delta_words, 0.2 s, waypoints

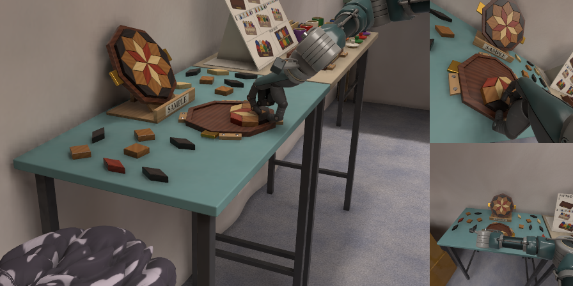R 120 461 1241, -9 99 6, -67 -10 73, 12, tips 17 28 107, 18 64 108, 7 45 63, -10 42 56, -22 42 51. Base. Camera 479, 0 39 92, 100 -1 0

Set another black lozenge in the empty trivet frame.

R down 1 tipaway 2 tipleft 2 close 12t499505497i501494497m500500500r500500500l501500500
